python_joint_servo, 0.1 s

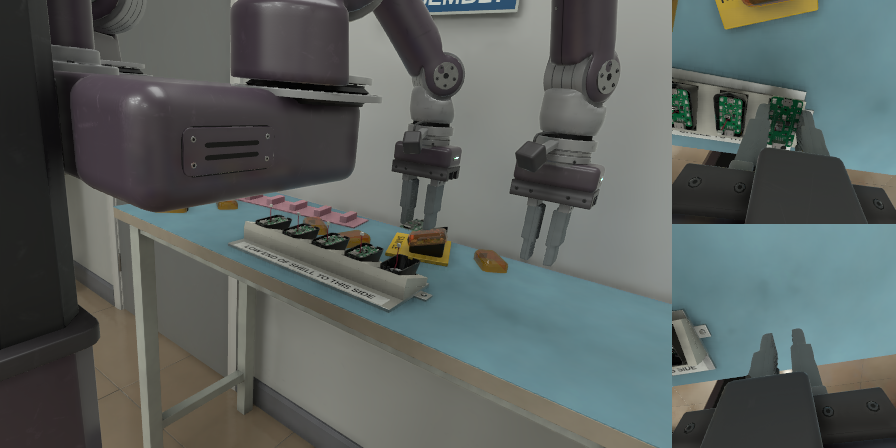R joints 26 29 32 101 0 18 -26, 372 -342 116, -1 0 -100, 1 -100 0, 18. L joints -45 45 31 64 0 39 45, 401 -147 109, 0 -1 -100, 1 -100 1, 30. Torso joints 780. Base. Camera -234 -454 302, 76 57 -30, 62 -78 8
right.servo_j([0.454, 0.507, 0.561, 1.768, -0.007, 0.310, -0.454])
right.gripper.move(0.018)
left.servo_j([-0.778, 0.789, 0.543, 1.117, 0.001, 0.684, 0.787])
left.gripper.move(0.030)
torso.move(0.780)
base.move(0.000, 0.000, 0.000)

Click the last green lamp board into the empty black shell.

left.servo_j([-0.791, 0.776, 0.561, 1.137, 0.001, 0.657, 0.801])
left.gripper.move(0.024)
